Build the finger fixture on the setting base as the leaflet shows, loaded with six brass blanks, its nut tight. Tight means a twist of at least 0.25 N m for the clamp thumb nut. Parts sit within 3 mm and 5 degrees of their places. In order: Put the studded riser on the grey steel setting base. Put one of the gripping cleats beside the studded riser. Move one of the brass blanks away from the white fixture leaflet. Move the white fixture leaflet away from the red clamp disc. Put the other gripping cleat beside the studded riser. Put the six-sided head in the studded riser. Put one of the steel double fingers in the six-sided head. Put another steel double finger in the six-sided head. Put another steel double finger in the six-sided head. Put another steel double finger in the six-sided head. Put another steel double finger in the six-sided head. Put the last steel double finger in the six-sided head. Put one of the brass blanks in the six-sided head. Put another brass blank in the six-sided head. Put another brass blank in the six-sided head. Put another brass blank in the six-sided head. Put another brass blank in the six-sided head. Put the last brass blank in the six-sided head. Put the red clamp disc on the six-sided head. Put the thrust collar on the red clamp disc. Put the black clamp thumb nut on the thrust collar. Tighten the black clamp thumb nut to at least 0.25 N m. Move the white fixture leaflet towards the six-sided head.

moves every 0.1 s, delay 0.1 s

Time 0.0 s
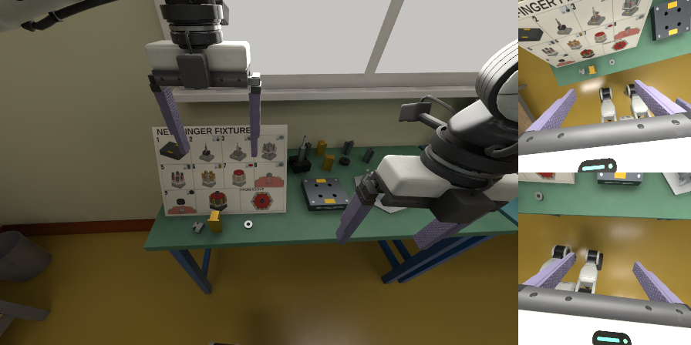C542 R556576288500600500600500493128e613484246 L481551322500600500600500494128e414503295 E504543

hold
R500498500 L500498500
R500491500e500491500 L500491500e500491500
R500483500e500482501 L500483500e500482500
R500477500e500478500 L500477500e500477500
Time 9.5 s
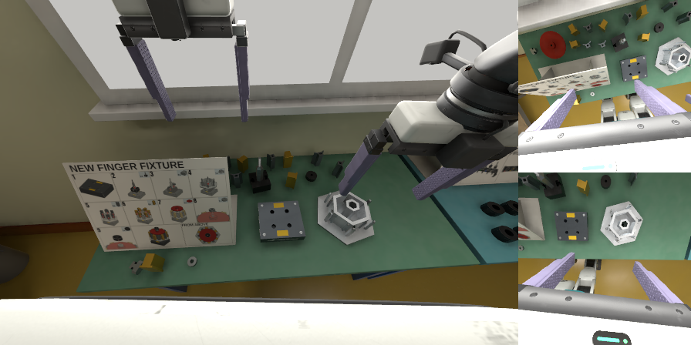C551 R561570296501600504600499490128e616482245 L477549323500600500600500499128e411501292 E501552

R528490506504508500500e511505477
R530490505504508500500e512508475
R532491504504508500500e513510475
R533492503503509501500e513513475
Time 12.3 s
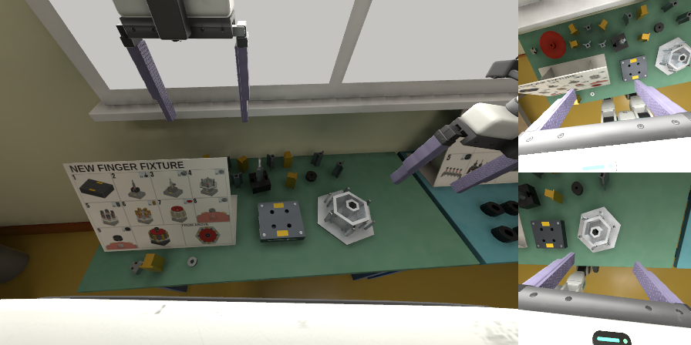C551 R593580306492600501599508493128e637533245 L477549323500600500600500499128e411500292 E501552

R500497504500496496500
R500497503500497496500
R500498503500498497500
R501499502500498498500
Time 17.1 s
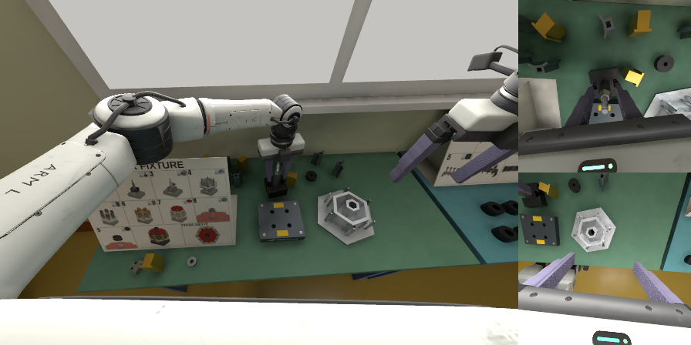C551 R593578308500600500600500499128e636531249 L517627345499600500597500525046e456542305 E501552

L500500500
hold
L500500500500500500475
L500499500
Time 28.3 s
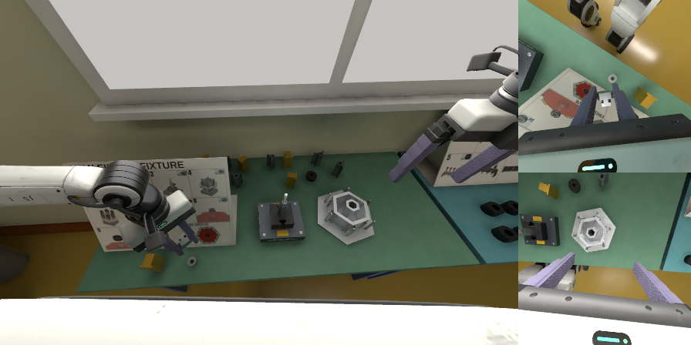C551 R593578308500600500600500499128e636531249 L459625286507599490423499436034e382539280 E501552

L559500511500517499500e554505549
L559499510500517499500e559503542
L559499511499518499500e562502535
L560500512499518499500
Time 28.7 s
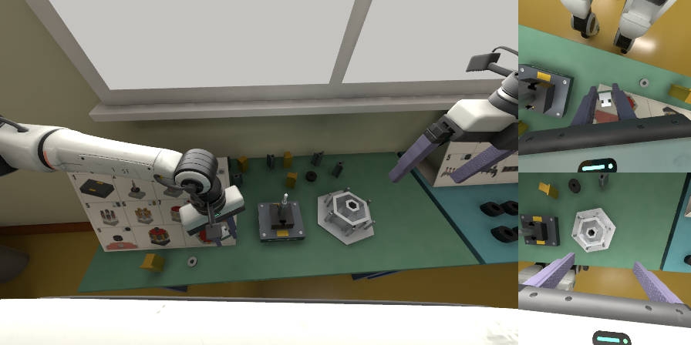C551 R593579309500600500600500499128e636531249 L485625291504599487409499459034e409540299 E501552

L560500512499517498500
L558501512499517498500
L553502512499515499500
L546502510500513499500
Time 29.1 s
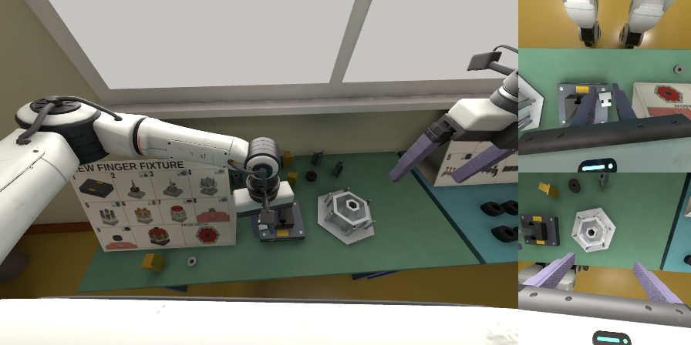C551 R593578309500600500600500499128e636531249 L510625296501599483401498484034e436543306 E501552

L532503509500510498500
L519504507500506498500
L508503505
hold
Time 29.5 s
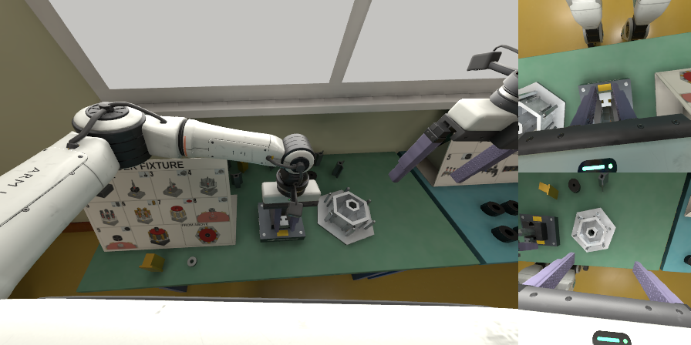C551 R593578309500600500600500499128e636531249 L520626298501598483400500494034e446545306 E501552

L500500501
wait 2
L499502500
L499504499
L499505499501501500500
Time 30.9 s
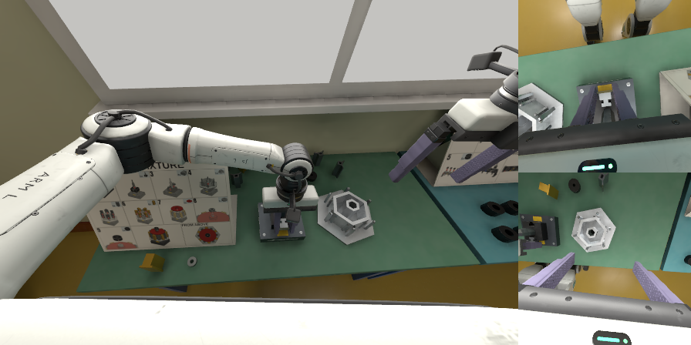C551 R593578309500600500600500499128e636531249 L520632298501599484400500495034e446548305 E501552

L500505501
L500505500
L500505500
L500505500
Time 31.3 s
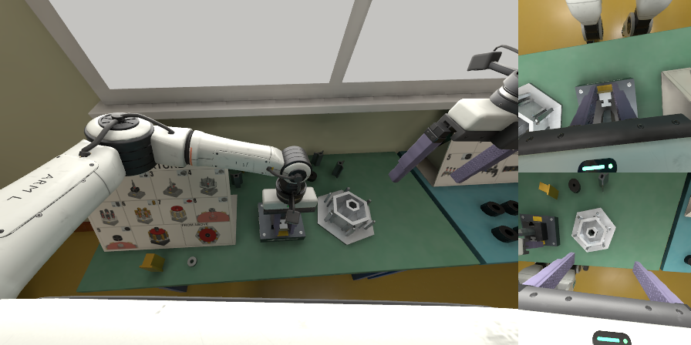C551 R593578309500600500600500499128e636531249 L520634298501599484400500494034e446549305 E501552

L500503500
hold
hold
L500500500
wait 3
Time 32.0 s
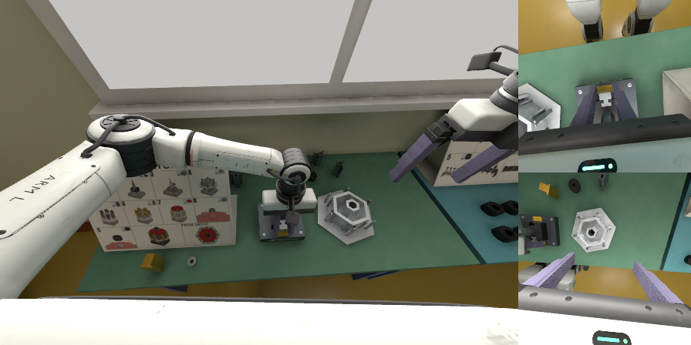C551 R593578309500600500600500499128e636531249 L520635298501599484400500495034e447550305 E501552

L500500500500500500510
hold
hold
hold
L500498499
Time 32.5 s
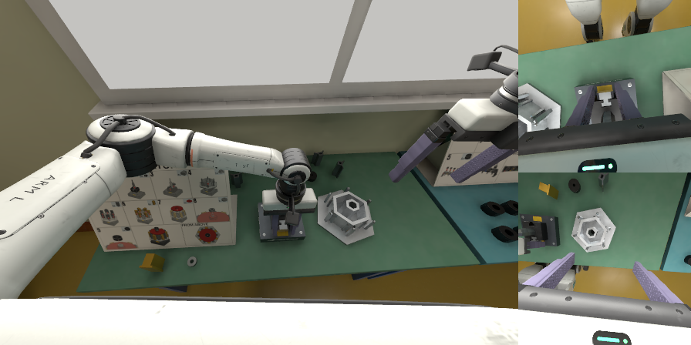C551 R593578309500600500600500499128e636531249 L520635298501599484400500494044e447550305 E501552

L500492497
L499487496
L496484495
L488485493500500500497
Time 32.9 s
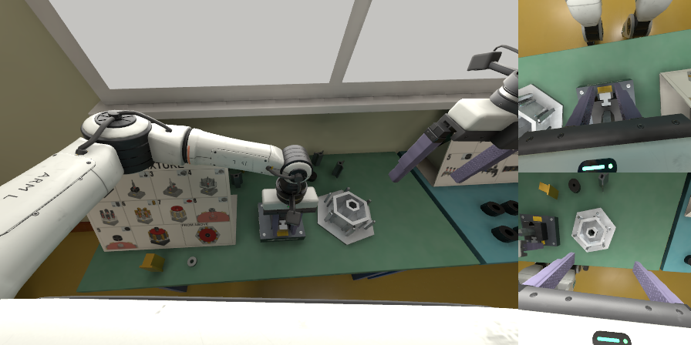C551 R593578309500600500600500499128e635531249 L519630297501599484400500495044e445547305 E501552

L473490493
L459495492500501501500
L446497491500502501500
L439498490
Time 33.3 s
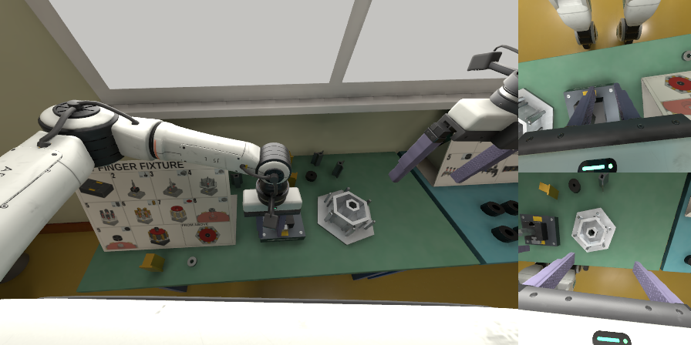C551 R593578309500600500600500499128e635531249 L502627293501599485400500496041e428543305 E501552

L436499490500502501500
L436499491499502501500
L436499491499502501500
L435499491499502501500e443490466
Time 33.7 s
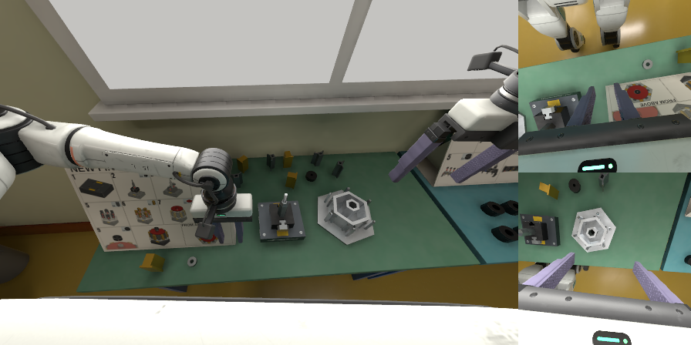C551 R593578309500600500600500499128e636531249 L474626289501599485400501498041e401541295 E501552

L435499491499502501500e445490459
L435499491498502501500e448492452
L435499491498502501500e453493446
L437500492499502501500e460494443
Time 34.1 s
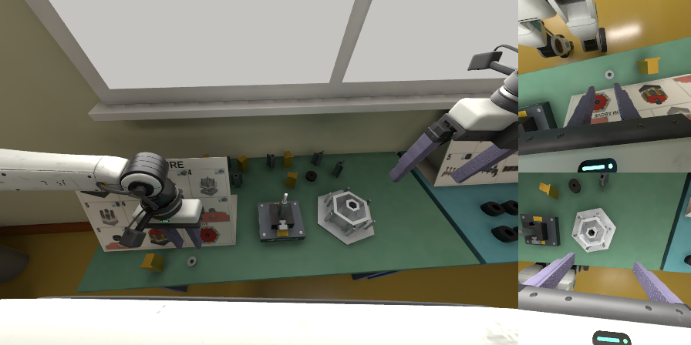C551 R593578309500600500600500499128e636531249 L446626285501599484400501501041e377537274 E501552

L444500493499502501500
L454500494
L467501496499501501500
L481501498
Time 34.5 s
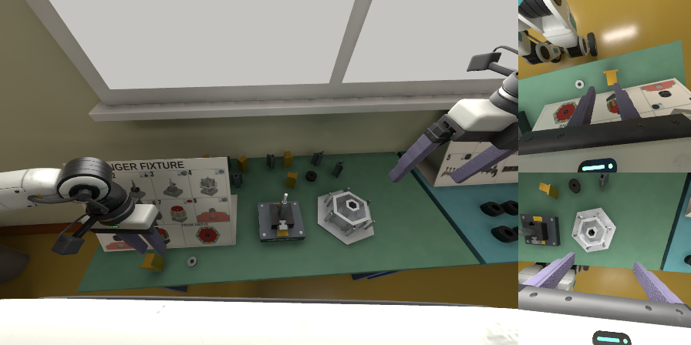C551 R593578309500600500600500499128e636531249 L426626282500599483400501503041e367536253 E501552

L492500499
hold
L500500500500500501500
hold
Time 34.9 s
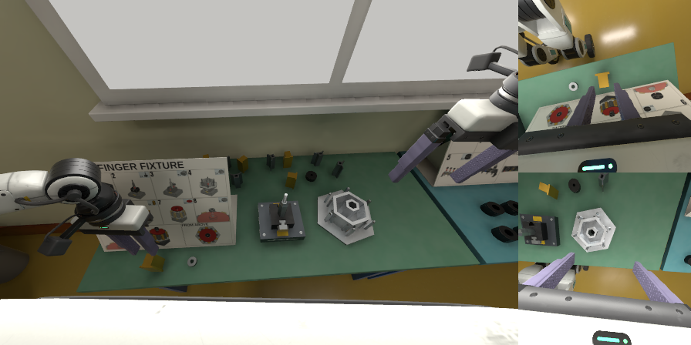C551 R593578309500600500600500499128e636531249 L424626282499598483400500503041e367536252 E501552

hold
L500507499
L500514498500499500500
L500522497
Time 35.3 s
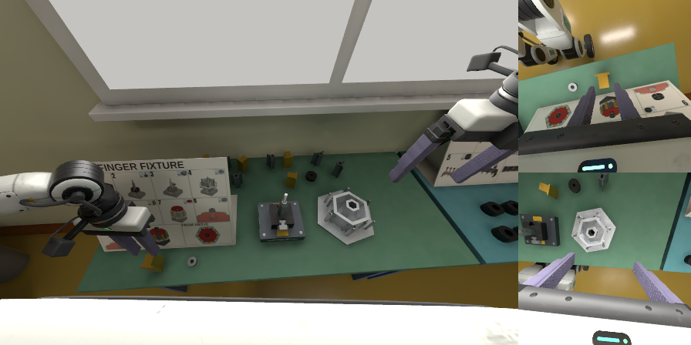C551 R593578309500600500600500499128e636531249 L424629282499598482400500503041e367537253 E501552

L500526496
L500523496
L500517497500500500460
L500509499
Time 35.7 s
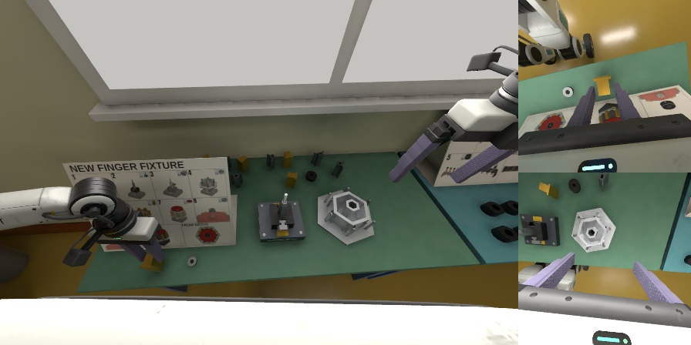C551 R593578309500600500600500499128e636531249 L424639280499598482400500502041e368540255 E501552

hold
hold
hold
hold
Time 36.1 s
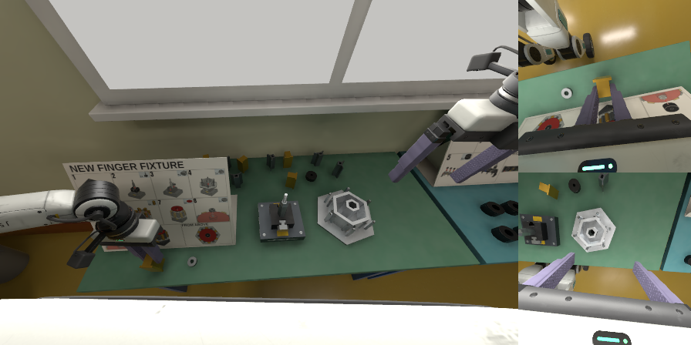C551 R593578309500600500600500499128e636531249 L424639280499598482400500502024e368540255 E501552

L500499500
L502495500500499500500
L507491500500497500500
L519488501501494500500
L531486502500490500500e509497523
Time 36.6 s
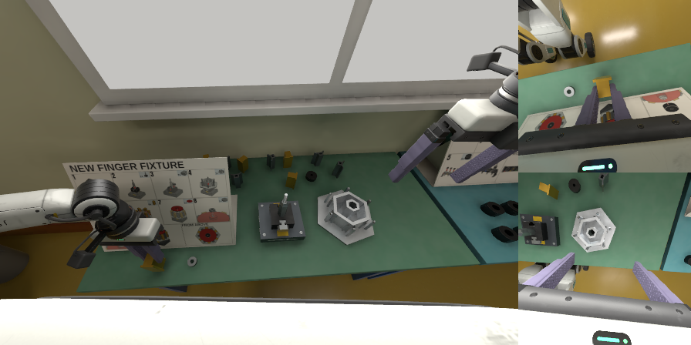C551 R593578309500600500600500499128e636531249 L428637280500599483400500497024e369540257 E501552

L542488501499486500500e515498534
L549490501500483500500
L552494500500483499500
L551497501500483499500
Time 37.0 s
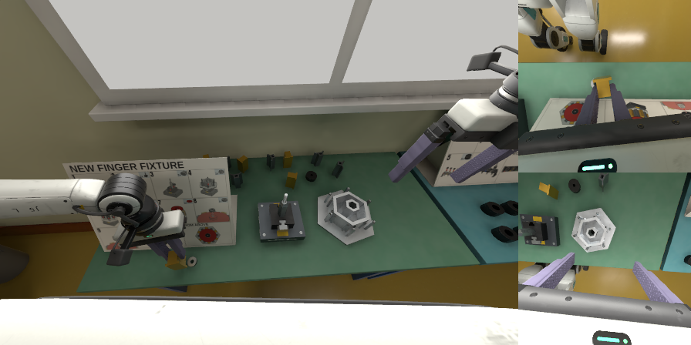C551 R593578309500600500600500499128e636531249 L448633280504599484403500474024e377541273 E501552

L553499502500481500500e533511539
L555499502500480500500e539510539
L556500502500481499500e541512534
L553500502500482499500e542514528
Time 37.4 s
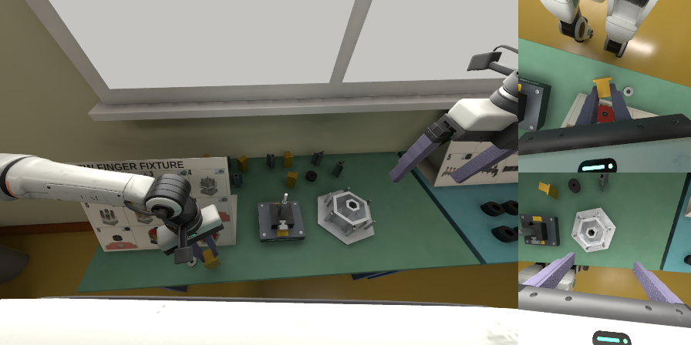C551 R593578308500600500600500499128e635531249 L472633281508599486415500448024e394546290 E501552

L545500501499484499500e536511521
L534501501499488499500
L521505502500492499500
L509509501
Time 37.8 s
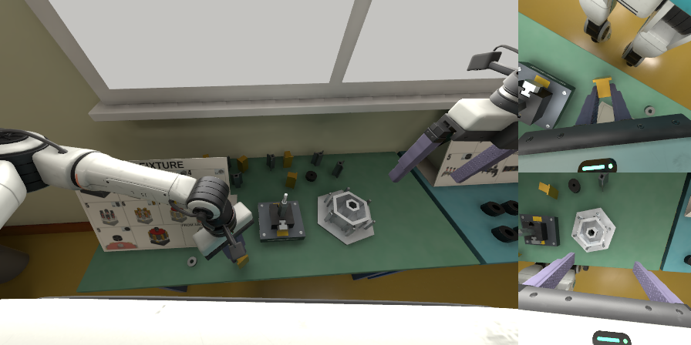C551 R593578309500600500600500499128e635531249 L488635282511599487426499433024e407551297 E501552

L502510500
L500508500
L500504500
hold
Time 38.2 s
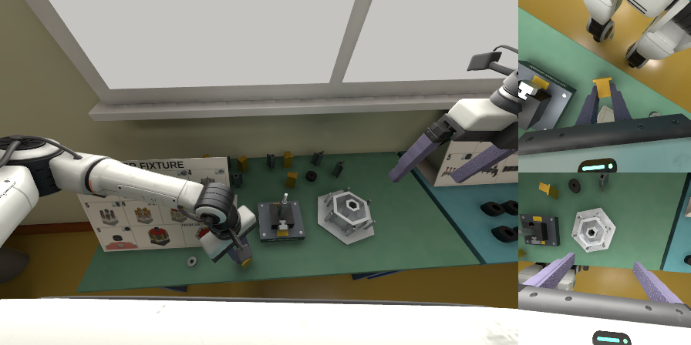C551 R593578309500600500600500499128e636531249 L488639282511599487427500432024e408554297 E501552

hold
L500500500500500500510
L500500500500500500507
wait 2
L499499500
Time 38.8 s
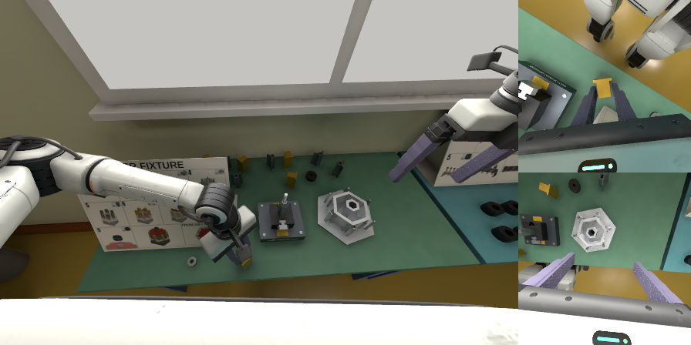C551 R593578309500600500600500499128e636531249 L488639282511599487426500432031e408554297 E501552

L498492501
L498484502
L497476503500499500500
L495470505499498499509
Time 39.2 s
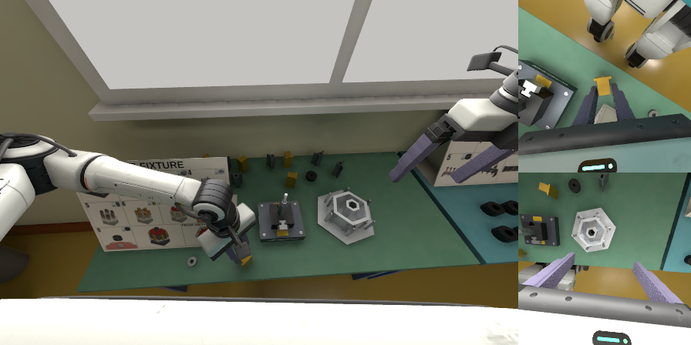C551 R593578309500600500600500499128e636531249 L488634282512599487427500432031e406550297 E501552

L490465512497494497500
L485462518495489495500
L481459524493485493500e462479477
L479458527491482491500
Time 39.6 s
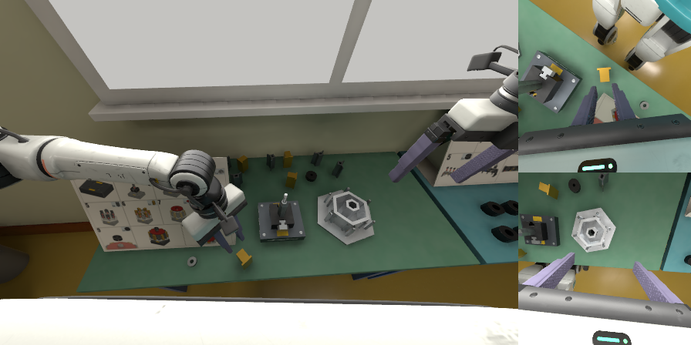C551 R593578309500600500600500499128e636531249 L483618289519597484436500423040e393542290 E501552

L478458530489480491500
L477459530488480492500
L477459530487481492500
L477459530487482492500
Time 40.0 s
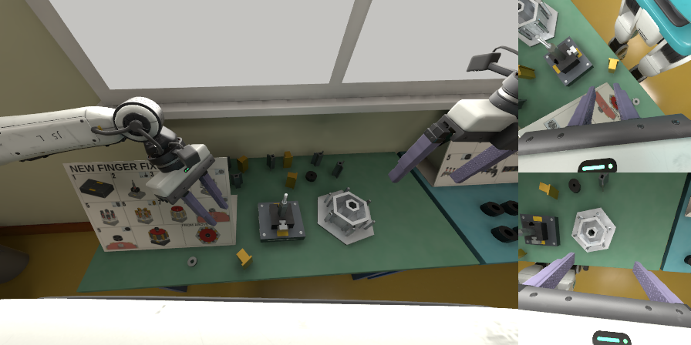C551 R593579309500600500600500499128e636531249 L473600302537590478461493408040e381537279 E501552

L476459530486482492500
L476461531484482493500
L477467532484483494500
R500500500 L478476533484485495500
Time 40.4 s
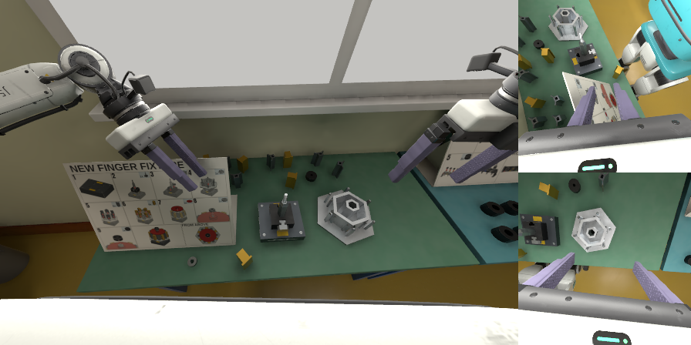C551 R593579309500600500600500499128e636531249 L462582315555579471485475404040e379535276 E501552

L478489533484486496500
L480501531485488498500
L484505523489492499500
L489504515493495500500
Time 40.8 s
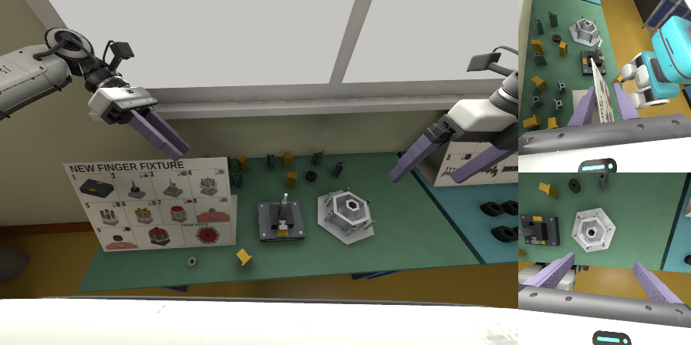C551 R593579308500600500600500499128e636531249 L453578329565568466502454411040e384536282 E501552

L495503507
hold
hold
hold
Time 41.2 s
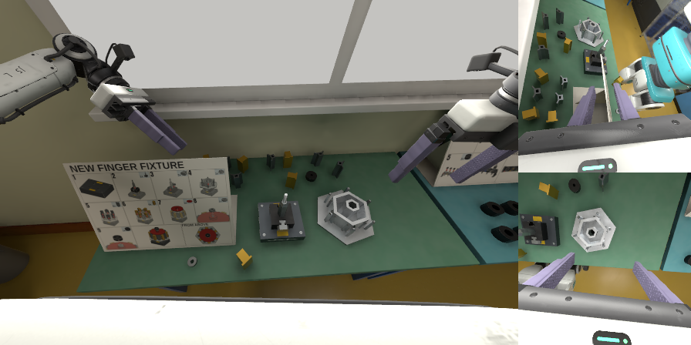C551 R593579308500600500600500499128e636531249 L451578332566566465504450413040e385537283 E501552

L507505497
L514511494
L520517491
L522520490
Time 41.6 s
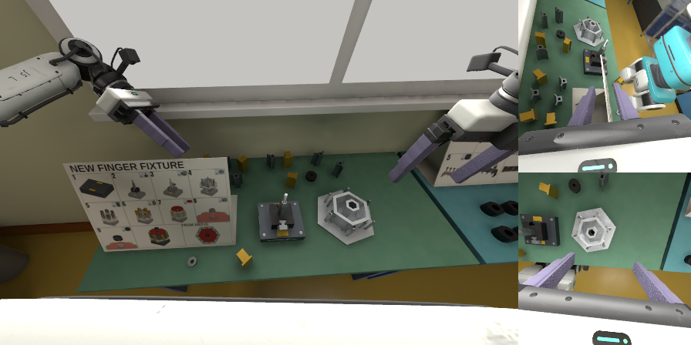C551 R593579308500600500600500499128e636531249 L455582330566567465504450413040e385538283 E501552

L519518491
L514514493
L507508496
hold
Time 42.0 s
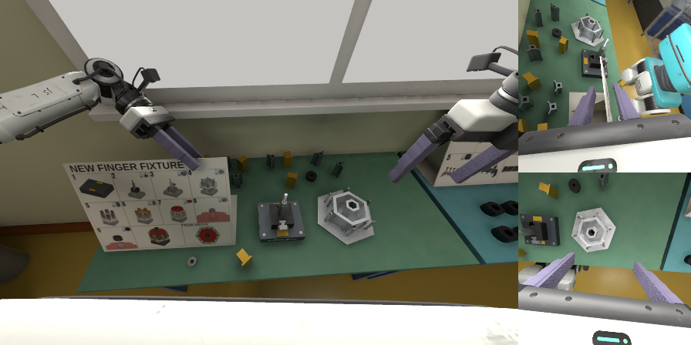C551 R593579308500600500600500499128e636531249 L462589326566567465504450413040e385541282 E501552

hold
L500499500500500500460
hold
hold
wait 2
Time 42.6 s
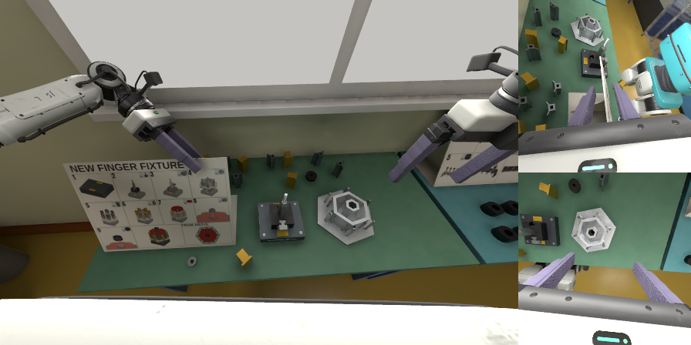C551 R593579308500600500600500499128e636531249 L462589326566567465504450413031e385541282 E501552

hold
hold
hold
hold
L498496499
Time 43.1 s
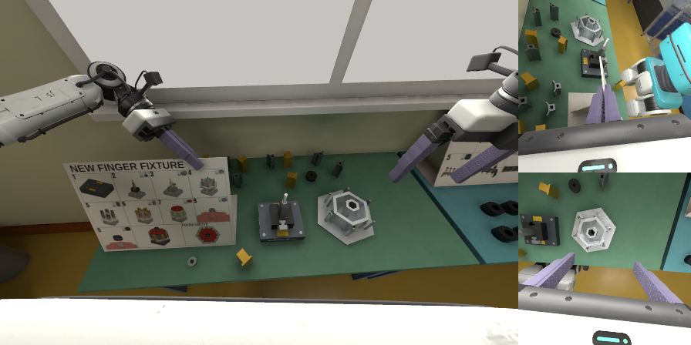C551 R593579308500600500600500499128e636531249 L462589326566566465504450413003e385541282 E501552

L495491496
L486488488498500500500
L475488479496499501500
L468490471
